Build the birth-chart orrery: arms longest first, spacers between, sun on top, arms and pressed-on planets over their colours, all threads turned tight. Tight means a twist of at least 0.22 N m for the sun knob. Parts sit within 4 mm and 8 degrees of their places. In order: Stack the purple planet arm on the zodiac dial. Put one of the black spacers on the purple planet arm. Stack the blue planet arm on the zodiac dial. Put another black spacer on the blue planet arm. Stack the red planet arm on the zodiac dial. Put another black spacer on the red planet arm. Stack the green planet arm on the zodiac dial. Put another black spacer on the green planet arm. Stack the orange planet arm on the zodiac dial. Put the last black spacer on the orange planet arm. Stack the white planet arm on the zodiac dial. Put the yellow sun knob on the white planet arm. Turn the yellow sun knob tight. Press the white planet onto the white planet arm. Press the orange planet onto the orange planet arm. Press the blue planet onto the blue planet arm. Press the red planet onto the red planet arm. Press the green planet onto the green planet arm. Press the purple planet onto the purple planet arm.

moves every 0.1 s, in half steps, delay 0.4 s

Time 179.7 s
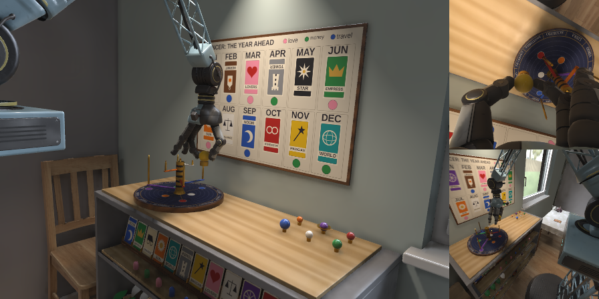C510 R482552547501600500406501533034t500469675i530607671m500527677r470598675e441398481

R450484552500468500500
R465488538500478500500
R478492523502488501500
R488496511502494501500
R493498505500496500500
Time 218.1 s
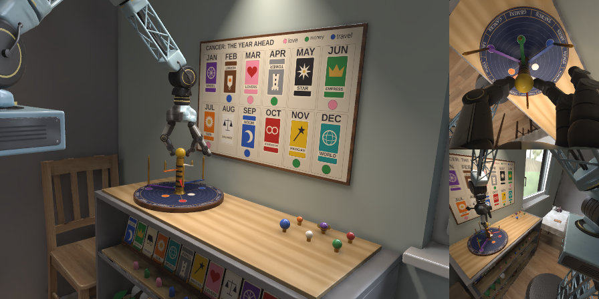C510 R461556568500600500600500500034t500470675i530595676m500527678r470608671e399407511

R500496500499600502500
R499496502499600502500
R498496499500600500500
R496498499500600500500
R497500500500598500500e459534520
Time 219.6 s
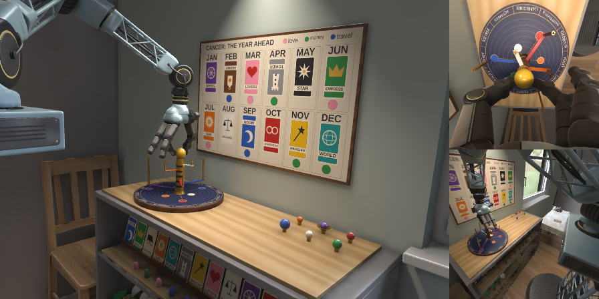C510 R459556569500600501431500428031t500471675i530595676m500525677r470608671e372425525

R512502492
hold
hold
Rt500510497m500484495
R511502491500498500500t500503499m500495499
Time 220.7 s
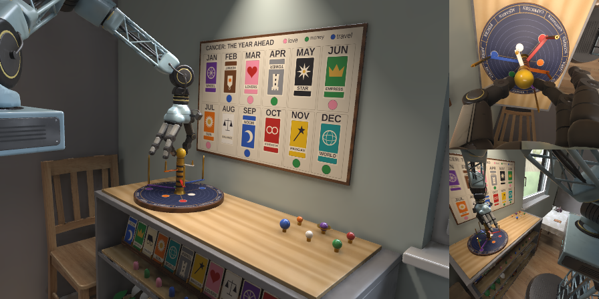C510 R460556568499600501439500421036t500469676i530595676m500528678r470608671e374424524

R529442475500488500500i500517491m500506499r500511491
R554462452500476500500t500497500i500523486m500505500
R579492436500468500500i500516489m500502500r500506495
R586518431500464500500i500510492r500506495e576492494
R587532427499462502500i500505496r500513489e584502498
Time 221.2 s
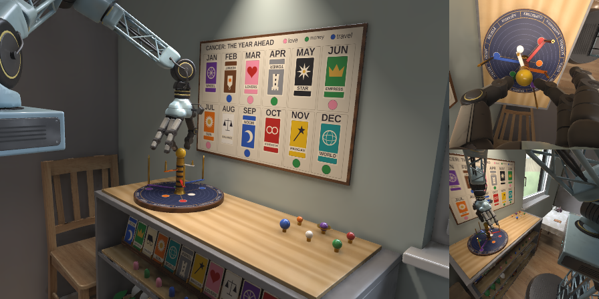C510 R462549567500600500440500420043t500465676i530600674m500531678r470610669e373422523

R587534427500462500500i500508493e586504495
R588532425500464500500i500505496
R588530425500464500500i500504496r500505496
R588530428498462499500r500504496
R588532428501462498500r500502498
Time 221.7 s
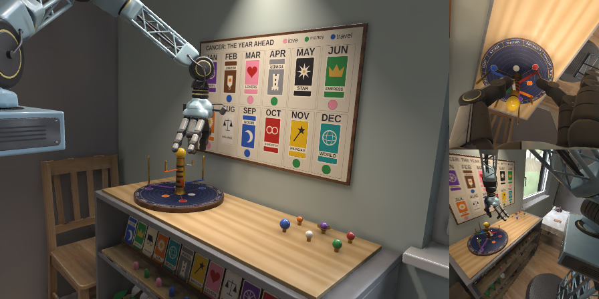C510 R482550551499600500466500406048t500464676i530619662m500535678r470617663e388417520

R587532427501464498500
R587530427500464500500e589516479
R587530430500462500500e586520477
R587532430501462498500e589520471
R588532425501464498500
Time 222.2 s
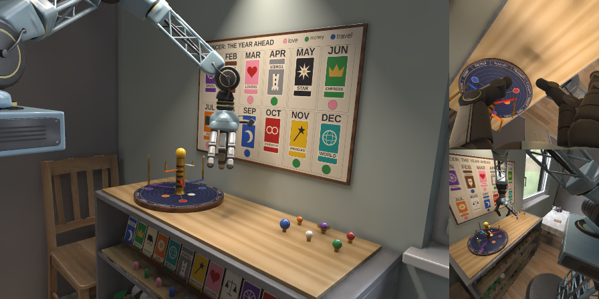C510 R506559531499600500502500400048t500464676i530624657m500535678r470625657e417419515

R588530425501464498500
R587532427500464500500
R587532430498464499500
R588532428500462497500
R588530428501462498500e580534453
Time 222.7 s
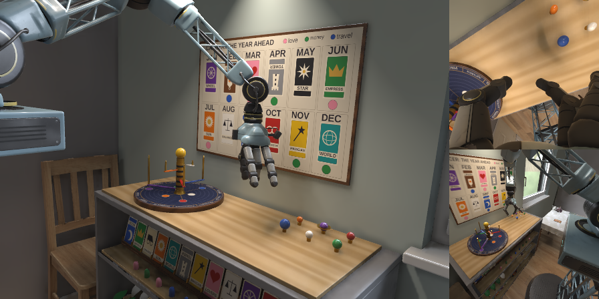C510 R529567512499600500535501406048t500464676i530624657m500535678r470625657e440425507

R588530425501464498500
R585530428501464498500
R577530435501466498500
R568524442501472498500
R549518458500480500500
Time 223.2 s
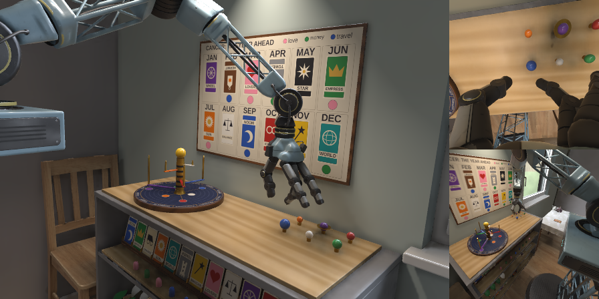C510 R549574496499600500562500421048t500464676i530624657m500535678r470625657e458431498

R531510474500486500500
R516506487
R510502495500496497500
hold
hold
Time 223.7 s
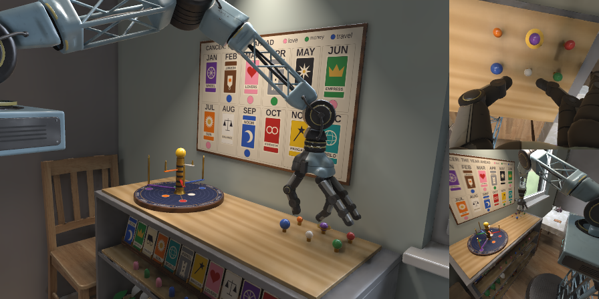C510 R566581482499600500579501439048t500464676i530624657m500535678r470625657e475441485

hold
hold
hold
R498522499500502500500t500503500m500497500
R497544497t500505500m500495500
R497556497e512538505
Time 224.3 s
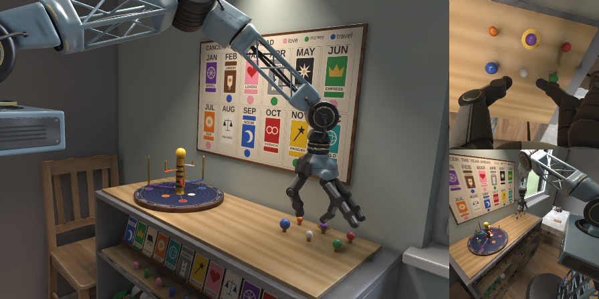C510 R568581481500600500581500441048t500464676i530624657m500535678r470625657e476442483

R500550500t500505500m500495500e510534503
R499536502t500504500m500496500e507526504
R498524499t500501500m500499500
R500514500t500507498i500497503m500489497r500497503
R499508502t500501500i500501500m500499500r500499500
R499504502t500503499i500500501m500496499
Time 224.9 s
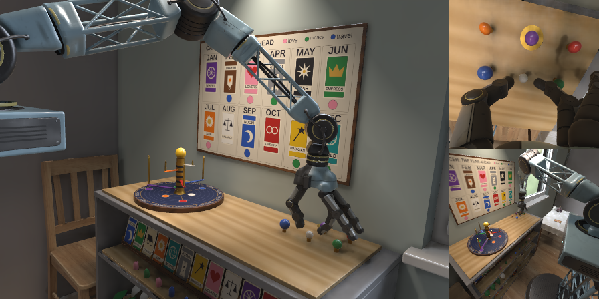C510 R568591480500600500580500440038t500468676i530624657m500530678r470625657e479449484

Rt500510498i500496503m500487496r500497502
Rt500500501i500500499m500499500r500504497
Ri500502498m500505502r500503497
Rt500495502m500509503r500503497
Rt500497501m500505502r500505496
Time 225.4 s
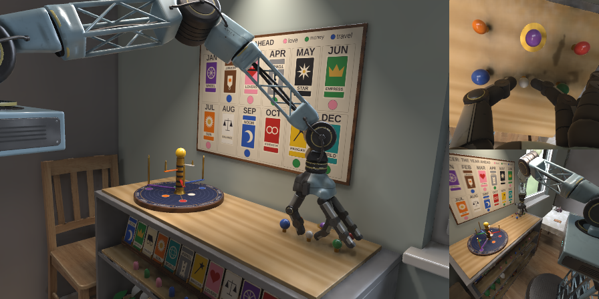C510 R568595480500600500580500441027t500473675i530624658m500523677r470620661e479451484

Rr500507494
Rt500503500m500497500
Rt500506500m500494500
R499500502
Rt500505500m500494500
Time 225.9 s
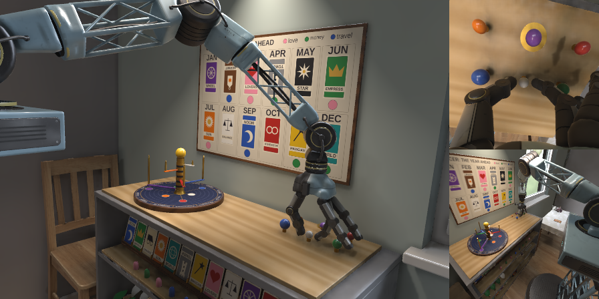C510 R568595480500600500580500441030t500472676i530625657m500526678r470619662e479451484

Rt500505500m500494500
Rt500503499i500499501m500495498
Rt500506498i500495505m500490496r500497503
Rt500509496i500493506m500485494r500492507
R500494500i500493506r500491508
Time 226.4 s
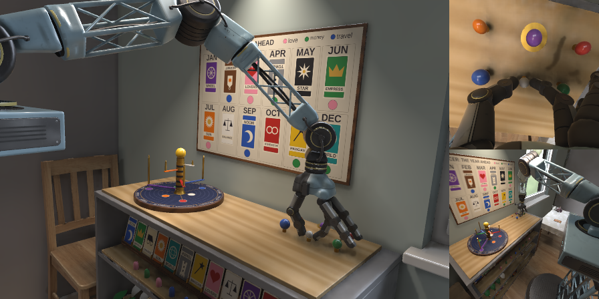C510 R568595481500600500580500441019t500478676i530625657m500520679r470625657e479451484

R500480500t500511496i500492506m500485494r500491507
R500466500i500492506r500491506
R500460500i500492506r500493505
R498464499i500492505r500492505
R498474499i500492505r500492505
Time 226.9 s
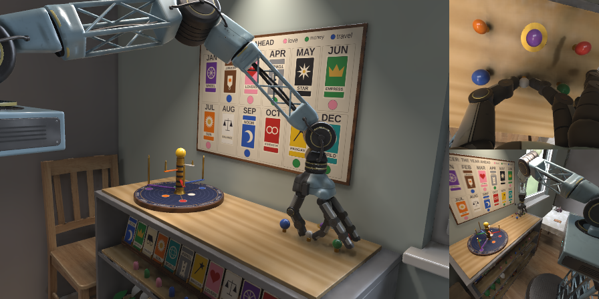C510 R568595480500600500580500441017t500479676i530619662m500519678r470619662e479451484

R500482500
R503488500i500493504r500495503
R501492498
hold
Ri500497501r500498501
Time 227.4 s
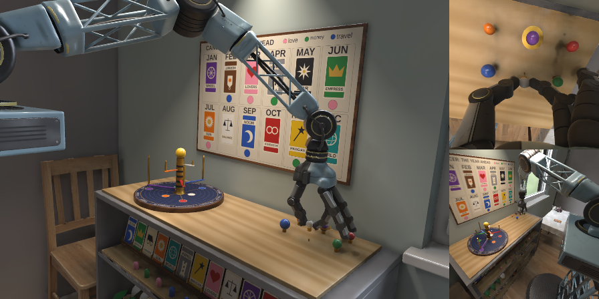C510 R567587480500600500580500441016t500479676i530607671m500519678r470606671e477445484

hold
Ri500497501
R492496506500498500500i500496501r500499500
R474488525500490500500
R450480546500480500500i500498501r500498500
R430472563500470500500r500497501
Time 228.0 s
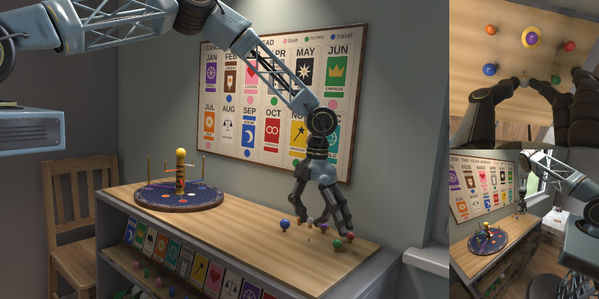C510 R568585480500600500580500441016t500479676i530598675m500519678r470600674e477444484

R418468574500466500500r500496502e440444536
R415466577500464500500e435444536
R412466578500464500500e436448532
R415466577499464502500
R416466576499466502500
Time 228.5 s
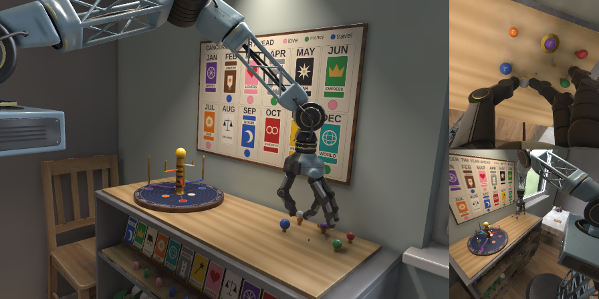C510 R557581490500600500589500454016t500479676i530595676m500519678r470597675e468434489

R416466576499466502500
R415466575500464503500
R414466576500464503500
R415466577500466500500
R415466577500466500500
